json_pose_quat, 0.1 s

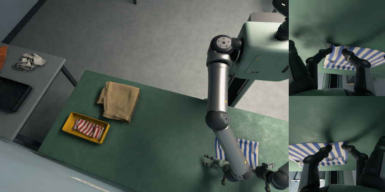R 513 -104 18, -37 2 -93, -5 -100 0, 24, tips 0 -22 145, 23 103 129, 0 20 146, -23 102 129. L 511 87 18, -37 -6 -93, 14 -99 0, 24, tips 0 22 144, 23 -103 129, 0 -20 146, -23 -102 129. Base. Camera 753 -423 1280, -45 -17 -88, -17 98 -10
{"right": {"position": [0.513, -0.104, 0.018], "rotation": [0.006, -0.982, 0.023, 0.189], "gripper": 0.024, "thumb": [0.000, -0.022, 0.145], "index": [0.023, 0.103, 0.129], "middle": [0.000, 0.020, 0.146], "ring": [-0.023, 0.102, 0.129]}, "left": {"position": [0.511, 0.087, 0.018], "rotation": [0.015, 0.979, 0.068, -0.191], "gripper": 0.024, "thumb": [0.000, 0.022, 0.144], "index": [0.023, -0.103, 0.129], "middle": [0.000, -0.020, 0.146], "ring": [-0.023, -0.102, 0.129]}, "base": [0.000, 0.000, 0.000]}

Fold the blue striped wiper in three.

{"right": {"position": [0.514, -0.103, 0.016], "rotation": [0.003, -0.982, 0.025, 0.188], "gripper": 0.017, "thumb": [0.000, -0.019, 0.145], "middle": [0.000, 0.016, 0.146]}, "left": {"position": [0.509, 0.085, 0.014], "rotation": [0.013, 0.979, 0.068, -0.192], "gripper": 0.016, "thumb": [0.000, 0.018, 0.144], "index": [0.023, -0.103, 0.128], "middle": [0.000, -0.015, 0.146], "ring": [-0.023, -0.103, 0.129]}}
